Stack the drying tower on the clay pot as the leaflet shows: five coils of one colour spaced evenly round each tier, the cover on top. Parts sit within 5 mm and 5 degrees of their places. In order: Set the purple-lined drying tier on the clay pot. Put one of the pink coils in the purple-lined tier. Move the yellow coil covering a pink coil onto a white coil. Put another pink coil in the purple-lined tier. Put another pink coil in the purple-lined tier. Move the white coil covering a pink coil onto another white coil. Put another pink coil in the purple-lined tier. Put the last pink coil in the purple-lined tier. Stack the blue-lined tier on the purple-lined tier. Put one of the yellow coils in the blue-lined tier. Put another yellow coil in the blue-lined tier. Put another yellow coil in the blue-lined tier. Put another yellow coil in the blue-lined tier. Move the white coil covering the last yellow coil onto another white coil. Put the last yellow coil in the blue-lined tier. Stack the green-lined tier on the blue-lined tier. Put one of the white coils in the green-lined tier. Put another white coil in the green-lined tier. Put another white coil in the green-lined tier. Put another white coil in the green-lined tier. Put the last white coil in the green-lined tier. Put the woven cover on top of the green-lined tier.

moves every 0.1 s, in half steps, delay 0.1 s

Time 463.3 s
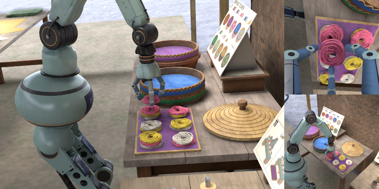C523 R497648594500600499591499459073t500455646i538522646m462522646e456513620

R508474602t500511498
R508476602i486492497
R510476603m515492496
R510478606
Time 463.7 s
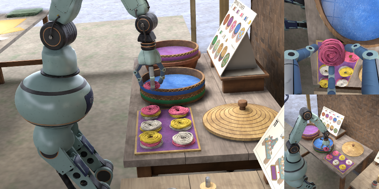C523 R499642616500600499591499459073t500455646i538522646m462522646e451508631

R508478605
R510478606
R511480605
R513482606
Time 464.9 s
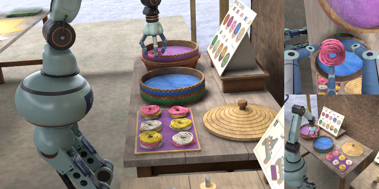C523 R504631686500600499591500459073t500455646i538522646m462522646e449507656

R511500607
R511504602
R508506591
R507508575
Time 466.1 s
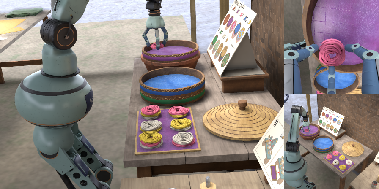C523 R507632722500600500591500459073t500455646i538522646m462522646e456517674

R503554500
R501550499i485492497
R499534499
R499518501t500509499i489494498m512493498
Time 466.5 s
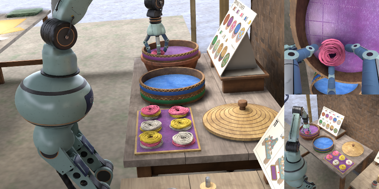C523 R507643722500600500591500459073t500455646i538522646m462522646e460522677

Rt500503500i496498500m504498500
R500502500t500499500i501501500m499501500
Rt500497500i503502500m498502500
Rt500496500i503502500m497502500
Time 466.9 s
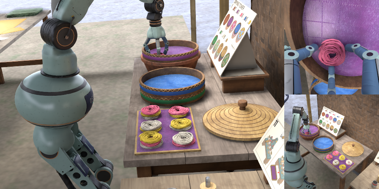C523 R507645722500600500591500459075t500454646i539523647m461522647e461523678

hold
Ri502501500m498501500
hold
R500498500
R500486500
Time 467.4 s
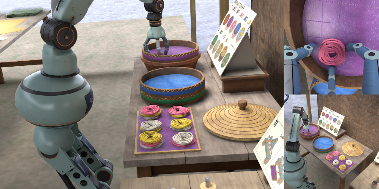C523 R507645722500600500591500459083t500450646i542525646m458524646e461523678

R500470500
R499452499
R500444494t500497500i503501500m497502500
R499450476500496500500
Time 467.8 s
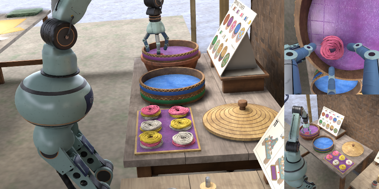C523 R507637722500600500591500459083t500450646i543525646m458525646e458520676

R496462453500494500500t500498500
R494472426500492500500
R492484407499490501500
R490492397499490501500
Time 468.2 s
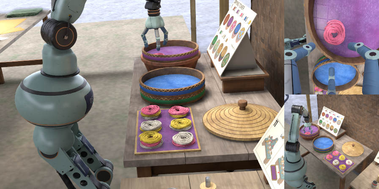C523 R506630709501600501593500464089t500448647i545526646m455526646e453513668

R492498393499492501500
R492504393500492500500
R492508393497492500500
R492510393497492500500
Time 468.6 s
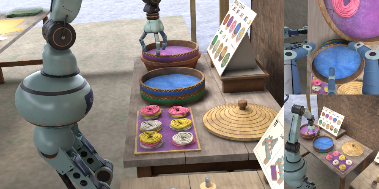C523 R505629686500600501596500470089t500448647i545526646m455526646e449507657

R492514393499492501500
R492516390499492501500
R492516393499492499500
R492518395499492499500
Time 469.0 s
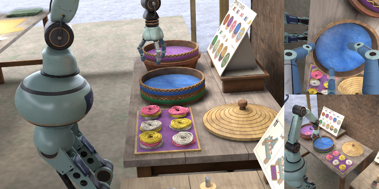C523 R503632662500600501597500476089t500448647i545526646m455526646e446505648

R492518393497492500500
R492518393497492500500
R493518394497492500500
R493520394497492500500
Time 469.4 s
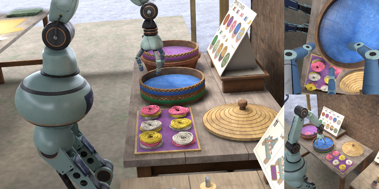C523 R501636639500600501598500482089t500448647i545526646m455526646e447505641

R492520393499492501500
R493520391499492501500
R493520394497494500500
R492520393497494500500
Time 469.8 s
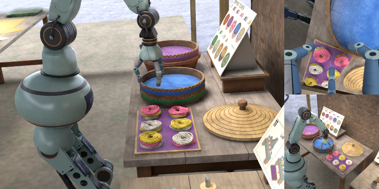C523 R500640616500600501599500488089t500448647i545526646m455526646e450507632

R493520391497494500500
R494520393499494499500
R493520394497494500500
R492520393499494501500
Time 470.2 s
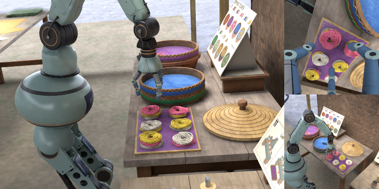C523 R498645592500600501600500493089t500448647i545526646m455526646e454511621

R493522394499494501500
R493522394497494500500
R493520394
R493520394499496499500
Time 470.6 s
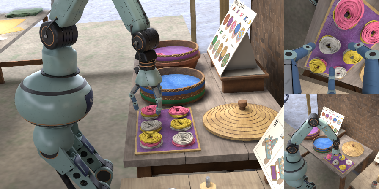C523 R496649569500600501600500498089t500448647i545526646m455526646e457518608

R493522397
R494518409
R496514425
R497510446
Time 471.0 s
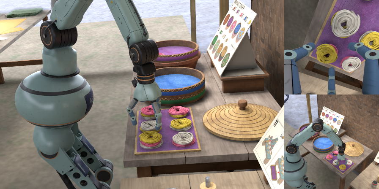C523 R495653548500600501600500499089t500448647i545526646m455526646e458526595

R497508463
R499504482
hold
hold
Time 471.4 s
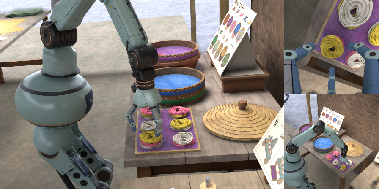C523 R495655541500600501600500499089t500448647i545526646m455526646e458530590

hold
R500516503
R500532503
R500538503
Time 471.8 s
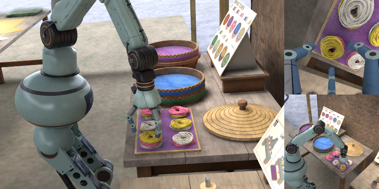C523 R495657541500600500600500499089t500448647i545526646m455526646e458530590

R500534500t500504500i496498500m504498500
R500522500t500510499i488493499m512493499
R500514500t500504500i497498500m503498500
Rt500512499i486492498m514492498
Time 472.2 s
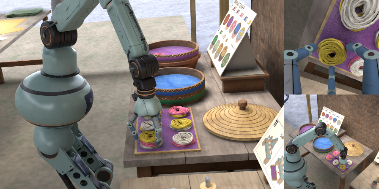C523 R495663541500600500600500499078t500453646i540523646m460523646e460534587

Rt500499500i501501500m499501500
Rt500505500i493496500m507496500
Rt500519496i476487494m523486494
Rt500532491i462478485m538478485
Rt500533489i460477482m540477482
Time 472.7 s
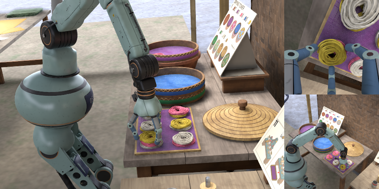C523 R495663541500600500600500499073t500455646i538522646m461522646e460535587

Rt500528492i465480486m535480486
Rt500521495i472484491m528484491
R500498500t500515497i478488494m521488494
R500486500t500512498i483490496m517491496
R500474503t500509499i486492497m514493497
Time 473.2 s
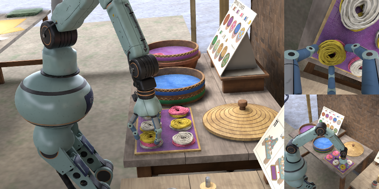C523 R495663541501600500600499499072t500456646i538522646m462522646e460534587

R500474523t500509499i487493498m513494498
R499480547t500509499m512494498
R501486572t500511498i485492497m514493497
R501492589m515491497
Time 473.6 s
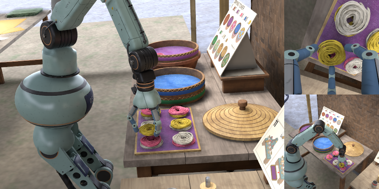C523 R494658548501600500600499499073t500455646i538521647m462523646e459530592

R501496589m514491497
R501496578i486493497
R500496557
R500498537
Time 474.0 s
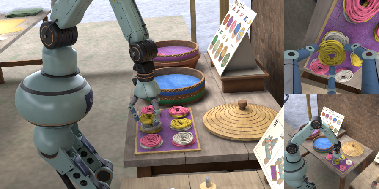C523 R495657566501600500600499499073t500455646i538521647m462523646e459523602

R500500520501500501500
hold
hold
hold
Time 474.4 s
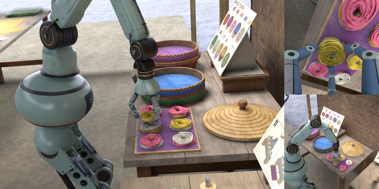C523 R495657570500600500600500499073t500455646i538521647m462523646e460521604

R501520499i487493497m513490497
R503540497
R503536497
R500518500t500508499i490495498m510493498
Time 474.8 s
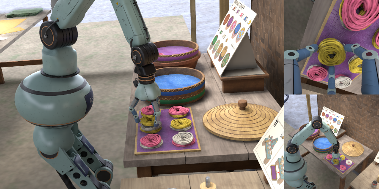C523 R495662570500600500600500499073t500455646i538521646m461522646e462524602

R499506501t500503500i497498500m504498500
Rt500499500i501500500m499501500
R500502500t500497500i503501500m498502500
Rt500496500i504502500m497502500
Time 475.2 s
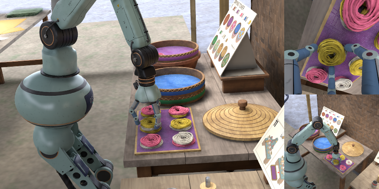C523 R495663570500600500600500499076t500453647i539522647m460524647e463526602

hold
Ri503502500
hold
R500498500
R500488500
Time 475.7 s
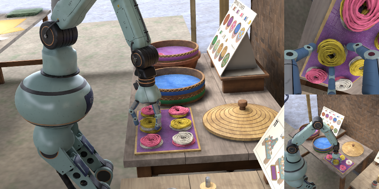C523 R495663570500600500600500499083t500450647i543524647m458525647e463526602

R499476499t500498500i502502500m497501500
R500468492
R501466479t500498500
R501470456
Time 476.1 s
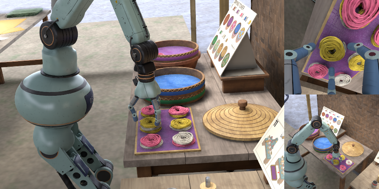C523 R495658568500600500600500499087t500448647i544526647m455526647e461523603

R500480438i501500500
R499492422
R499502417
R499510425
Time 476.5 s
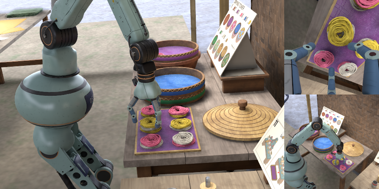C523 R495654554500600501600500499088t500448647i545526647m455526647e458524598

R499512439
R500510458
R500508472
R500504486
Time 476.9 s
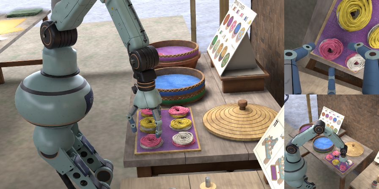C523 R495657542500600501600500499088t500448647i545526647m455526647e459530590

hold
R500500500
hold
R500502500
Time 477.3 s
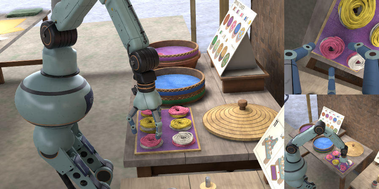C523 R495657541500600500600500499088t500448647i545526647m455526647e459531589

R499516501
R500530503
R500536503
R500534500t500504500i496498500m504498500
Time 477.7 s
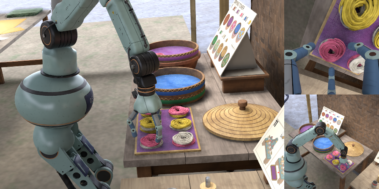C523 R495661541500600500600500499088t500448647i545526647m455526647e460533588

R500524500t500510499i488493499m512493499
R500512500t500503500i497498500m503498500
Rt500511499i486492498m514492498
Rt500499500i501501500m499501500
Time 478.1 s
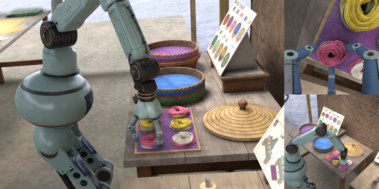C523 R495666541500600500600500499078t500453646i541523646m459523646e461536587

Rt500505499i493496499m507496499
Rt500519496i477487494m523487494
Rt500531491i463479485m537479485
Rt500532490i461478482m539478482
Rt500528492i466480486m534480486
Rt500522495i472484491m528484491
R500498500t500518497i478487494m522487494
R500484500t500514498i482489496m518489496
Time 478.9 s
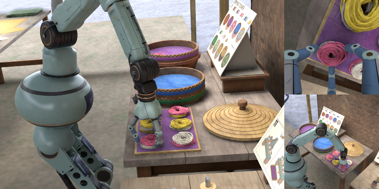C523 R495666541500600500600500499071t500456646i537522646m463522646e461536587

R501468504t500513498i484490496m516490496
R504458518t500512498i485491497m515491497
R510452538t500512498i486491497m514491497
R518454564500498500500
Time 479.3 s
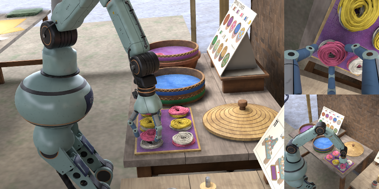C523 R495660543500600500600500499072t500455646i538522646m462522646e460532590

R524456586i485491497
R527462600m515491497
R527466603
R528470605
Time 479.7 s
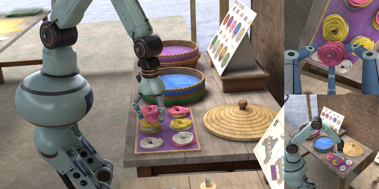C523 R500650560500600499600500500073t500455646i538522646m462522646e459522602

R528474605
R530476606
R528478605
R528480605
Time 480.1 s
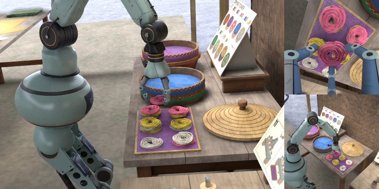C523 R506644583500600499600500500073t500455646i538522646m462522646e458515616

R530482606
R530482606
R530482606
R528484607
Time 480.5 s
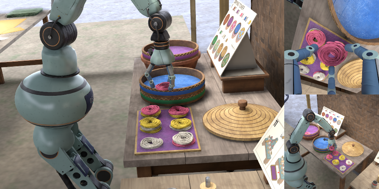C523 R512640607500600499600500500073t500455646i538522646m462522646e457512627

R528484605
R530486606
R530486609
R530486609
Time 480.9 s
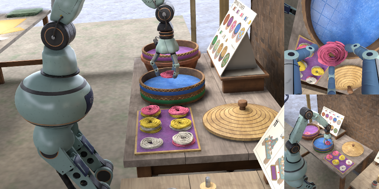C523 R518637630500600499600500500073t500455646i538522646m462522646e457511637

R530488606
R530490603
R530488606
R531490610
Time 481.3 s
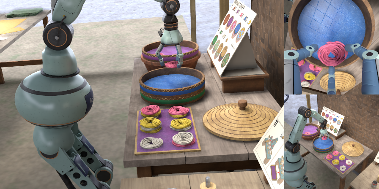C523 R524634654500600499600500500073t500455646i538522646m462522646e459513645

R530492609
R528492605
R531492607
R530494606
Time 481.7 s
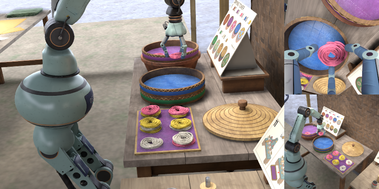C523 R530632678500600499600500500073t500455646i538522646m462522646e464517655

R530496609
R528498607
R530500606
R530502606
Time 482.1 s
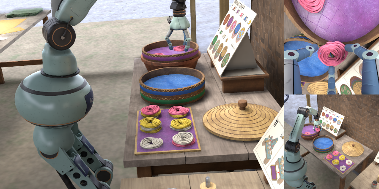C523 R536631702500600499600500500073t500455646i538522646m462522646e469525667

R530506606i485490497m515490497
R527508598
R524508583
R517506562
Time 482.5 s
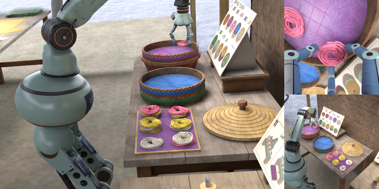C523 R542632724500600499600500500073t500455646i538522646m462522646e474538679

R510504541
R506502520
R503502506
hold
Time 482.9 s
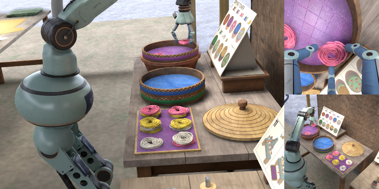C523 R545633734500600500600500500073t500455646i538522646m462522646e477547685

hold
R500522500
R501546499
R501554499
